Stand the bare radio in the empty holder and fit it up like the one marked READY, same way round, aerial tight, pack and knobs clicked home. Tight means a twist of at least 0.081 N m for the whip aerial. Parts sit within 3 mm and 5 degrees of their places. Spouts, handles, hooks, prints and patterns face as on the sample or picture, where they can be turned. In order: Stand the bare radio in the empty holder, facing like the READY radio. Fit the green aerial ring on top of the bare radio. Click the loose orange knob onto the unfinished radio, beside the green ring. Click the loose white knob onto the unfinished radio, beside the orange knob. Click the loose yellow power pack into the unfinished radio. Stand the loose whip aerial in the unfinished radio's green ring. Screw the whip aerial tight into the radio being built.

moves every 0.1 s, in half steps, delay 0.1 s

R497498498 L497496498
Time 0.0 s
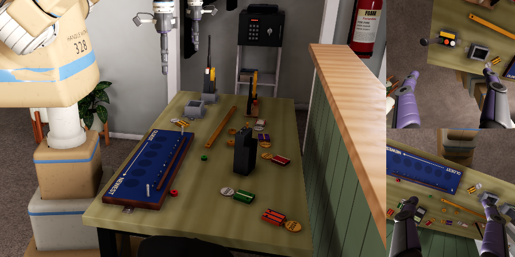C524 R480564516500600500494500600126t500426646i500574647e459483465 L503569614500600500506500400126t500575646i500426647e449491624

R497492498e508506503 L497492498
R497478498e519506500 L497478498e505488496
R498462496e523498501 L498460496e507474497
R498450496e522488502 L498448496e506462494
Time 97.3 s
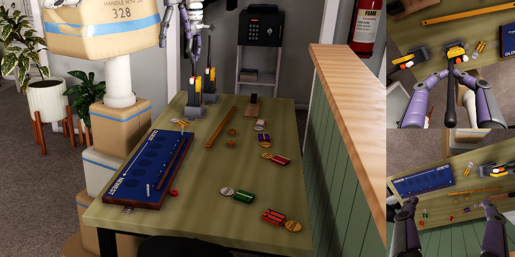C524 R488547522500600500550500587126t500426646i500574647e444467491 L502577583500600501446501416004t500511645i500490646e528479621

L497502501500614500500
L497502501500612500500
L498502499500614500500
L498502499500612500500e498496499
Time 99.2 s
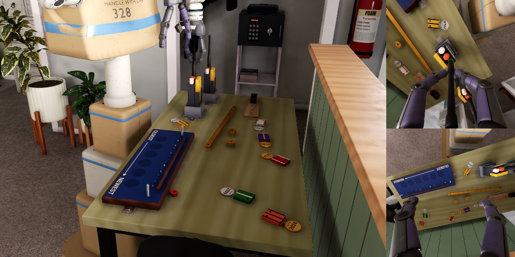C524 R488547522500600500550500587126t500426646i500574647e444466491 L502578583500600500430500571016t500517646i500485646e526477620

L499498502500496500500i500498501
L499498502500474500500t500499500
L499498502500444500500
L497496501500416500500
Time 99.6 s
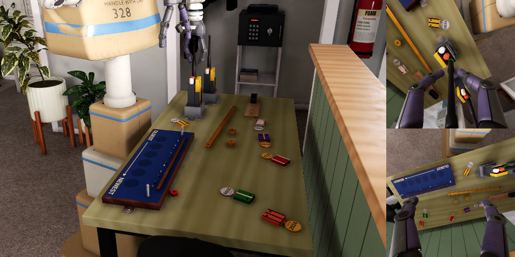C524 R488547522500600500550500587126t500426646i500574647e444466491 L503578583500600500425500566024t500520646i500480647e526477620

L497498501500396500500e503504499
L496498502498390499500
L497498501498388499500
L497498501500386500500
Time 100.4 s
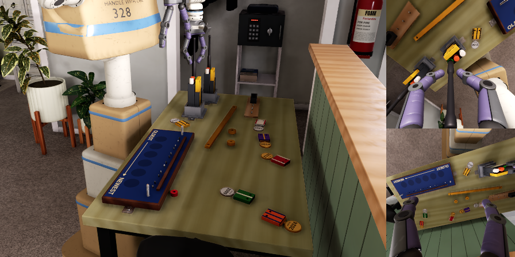C524 R488547522500600500550500587126t500426646i500574647e444466491 L502578583500600500428500431023t500520646i500480647e528479621

L496496502501384498500
L496498502501388498500
L497498501498388499500e501506498
L497498501498386499500
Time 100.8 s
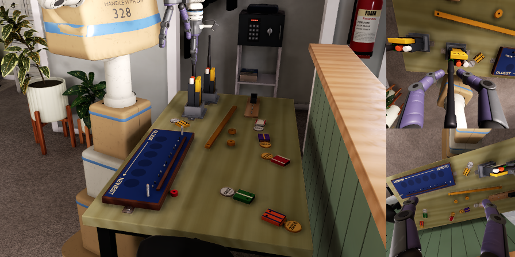C524 R488547522500600500550500587126t500426646i500574647e444466491 L502578583500600501500501400023t500520646i500480647e529481621

L497498501500388500500
L497498501500386500500
L499498502500386500500e502504501
L499498502500384500500
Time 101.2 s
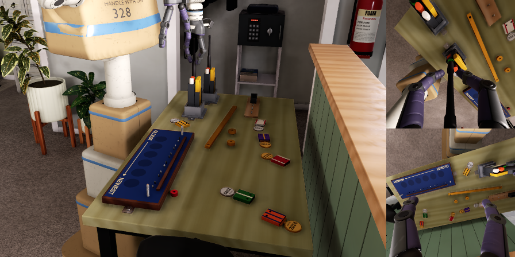C524 R488547522500600500550500587126t500426646i500574647e444466491 L502578583500600500572500431023t500520646i500480647e530482621

L497498501500386500500
L497498501500388500500
L497498501500388500500
L497498501500388500500e501504498
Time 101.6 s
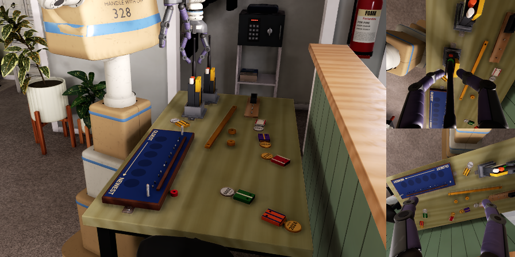C524 R488547522500600500550500587126t500426646i500574647e444466491 L503578583500600500600500506023t500520646i500480647e530483621

L497498501501386498500
L499496502501386498500
L497498501498388499500
L497498501498388499500
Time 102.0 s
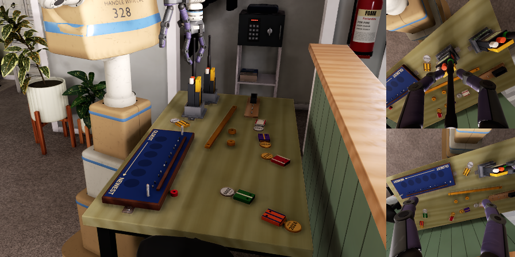C524 R488547522500600500550500587126t500426646i500574647e444466491 L502578583500600501564499577023t500520646i500480647e531484621

L497498501500388500500e502504501
L499496502500386500500
L499498502498394499500
L496498502498430499500
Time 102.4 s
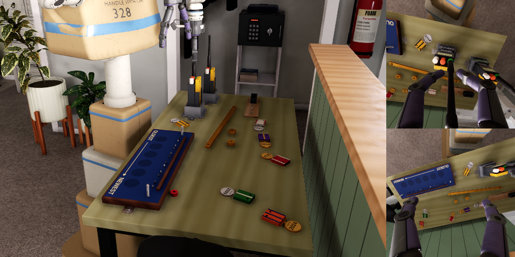C524 R488547522500600500550500587126t500426646i500574647e444466491 L503578583500600501489499599023t500520646i500480647e531485621

hold
hold
hold
L497498501t500496500i500505500
L497500501
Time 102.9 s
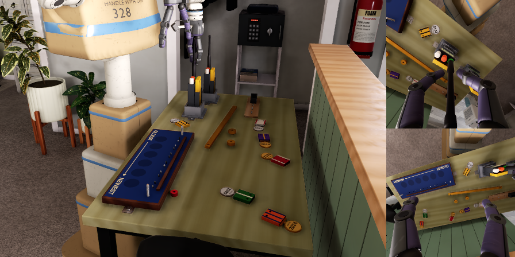C524 R488547522500600500550500587126t500426646i500574647e444466491 L502578583501600500460500591023t500520646i500480647e532486621

L497502501500502500500t500496500i500505500
L496502502500508500500t500496500i500505500
L496500502500530500500t500496500i500505500
L497498501500558500500t500495500i500503500
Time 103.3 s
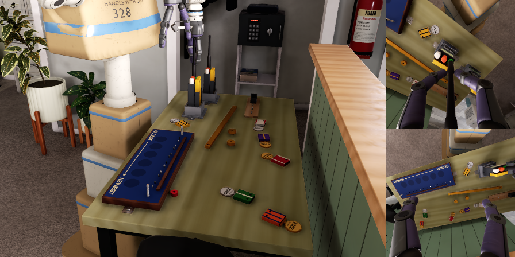C524 R488547522500600500550500587126t500426646i500574647e444466491 L502579583500600500462500592013t500515646i500486647e532487621

L497498501502584501500t500496498i500509496e497492501
L497498501502602501500t500490495i500518492
L499498502500610500500t500485492i500525487
L497498501500614500500i500523488
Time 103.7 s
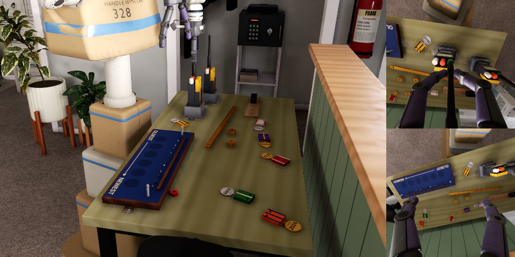C524 R488547522500600500550500587126t500426646i500574647e444467491 L502579583500600501515499599009t500513646i500487647e531486621

L497498501500614500500t500485493i500523488e497492498
L497498501500614500500
L499498502500614500500
L497498501500612500500
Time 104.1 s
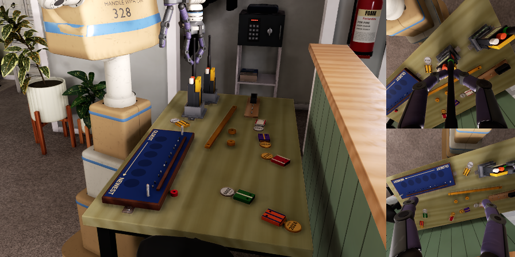C524 R488547522500600500550500587126t500426646i500574647e444466491 L502579583500600500583500556008t500513645i500488646e531484621

L497498501500614500500
L497498501500614500500e496490500
L499498502500612500500
L499498502500612500500
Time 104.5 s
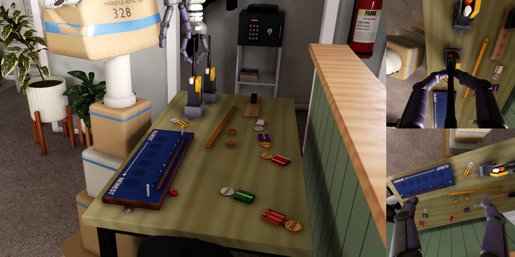C524 R488547522500600500550500587126t500426646i500574647e444466491 L502579583500600500598500479008t500513645i500488646e530483621

L497498501500614500500
L497498501500614500500
L497498501500614500500e497494498
L497498501500612500500
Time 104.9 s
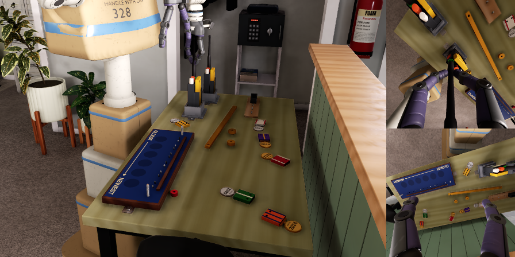C524 R488547522500600500550500587126t500426646i500574647e444466491 L502579583500600501552501415008t500513645i500488646e530482621

L497498501500612500500
L497498501500614500500e497492501
L497498501500614500500
L497498501500614500500
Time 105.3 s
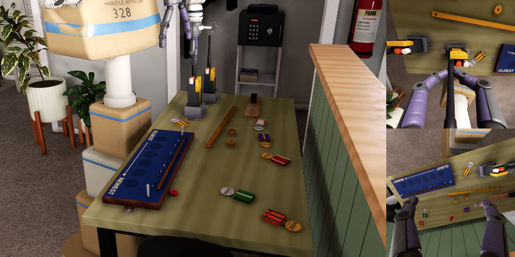C524 R488547522500600500550500587126t500426646i500574647e444466491 L502579583500600501475501403008t500513645i500488646e529481620

L497498501500614500500
L497498501500612500500e497492501
L497498501500612500500
L497498501500614500500
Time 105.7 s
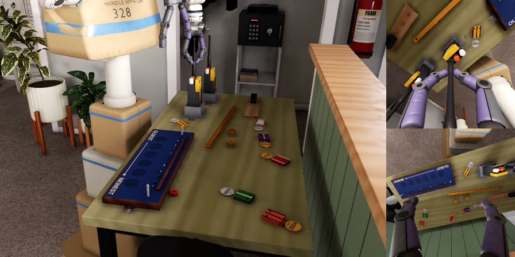C524 R488547522500600500550500587126t500426646i500574647e444466491 L502579583501600501413501451008t500513645i500488646e528480620

L497498501500614500500e497494501
L497498501502612501500
L497498501502614501500
L497498501500606500500
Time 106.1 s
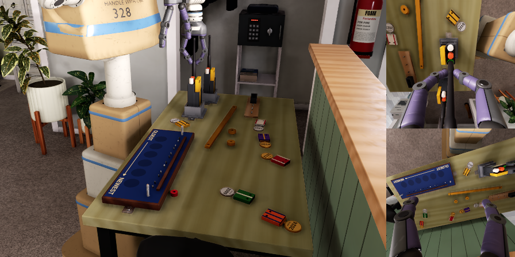C524 R488547522500600500550500587126t500426646i500574647e444466491 L502579583501600500405501530008t500513645i500488646e527478620

L499498502500568500500
L499498502500526500500
L497498501
hold
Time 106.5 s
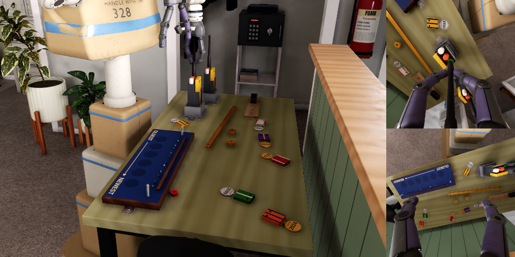C524 R488547522500600500550500587126t500426646i500574647e444466491 L502579583501600500431500572008t500513645i500488646e527478620

Lt500488495i500518492
Lt500496499i500506498
Lt500501500i500499500
Lt500503500i500497500
Lt500505500i500495500
Lt500506500i500494500
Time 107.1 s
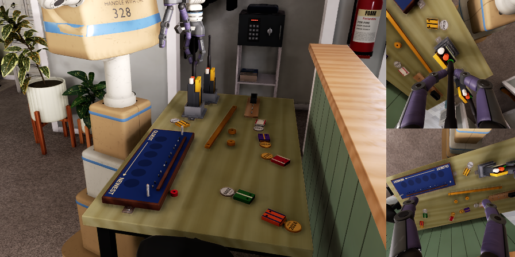C524 R488547522500600500550500587126t500426646i500574647e444466491 L502579583501600500431500572013t500515646i500486647e527478620

Lt500504500
hold
L499498502500496500500i500499500
L499498502500472500500e499498502
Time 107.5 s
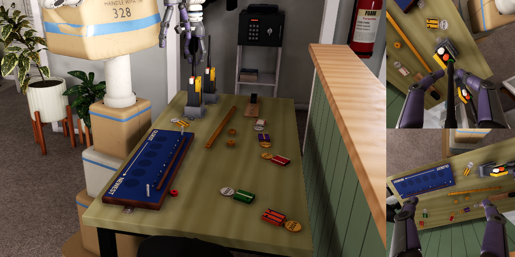C524 R488547522500600500550500587126t500426646i500574647e444466491 L502579583501600500431500572023t500520646i500480647e527478620

L497498501500444500500
L497498501500416500500
L496498502500398500500
L496498502498386499500
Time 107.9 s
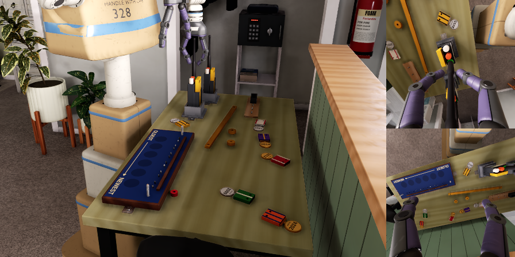C524 R488547522500600500550500587126t500426646i500574647e444466491 L502579583500600501406500535023t500520646i500480647e527478620

L499496502498386499500e503504502
L499498502500386500500
L497498501500386500500
L497498501500388500500
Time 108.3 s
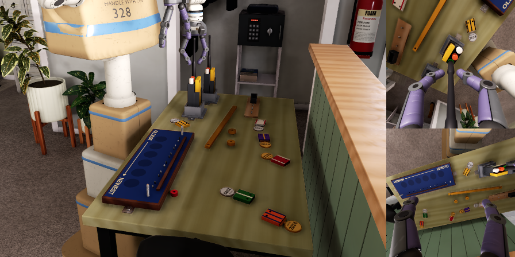C524 R488547522500600500550500587126t500426646i500574647e444466491 L502579583500600500410500456023t500520646i500480647e528479620

L497496501500386500500e502504501
L497498501500386500500
L497498501499388497500
L499498502499384497500
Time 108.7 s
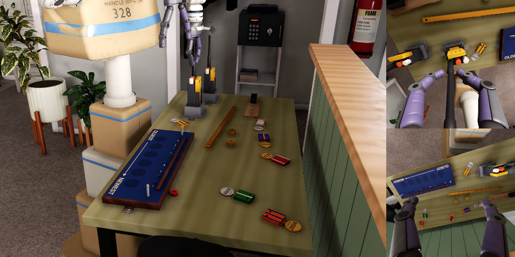C524 R488547522500600500550500587126t500426646i500574647e444466491 L502579583500600500470500405023t500520646i500480647e529481621

L499498502500384500500e503506502
L496498502500386500500
L497496501500388500500
L497498501500386500500
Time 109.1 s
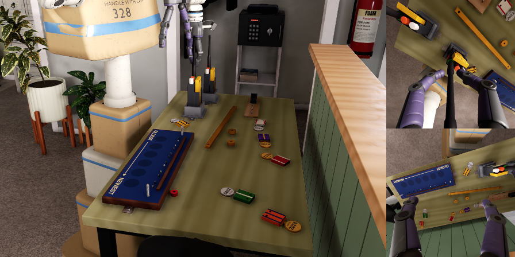C524 R488547522500600500550500587126t500426646i500574647e444466491 L502579583500600500549500413023t500520646i500480647e529482621

L499498502500388500500e503506502
L497498501500388500500
L497498501500384500500
L497498501500386500500
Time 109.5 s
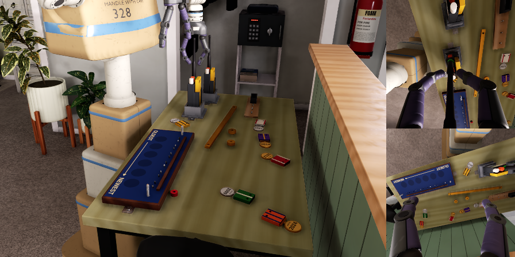C524 R488547522500600500550500587126t500426646i500574647e444466491 L502579583500600500597500475023t500520646i500480647e530483621

L499498502501384498500e503504499
L497496501500386500500
L497496501498384499500
L496498502498384499500
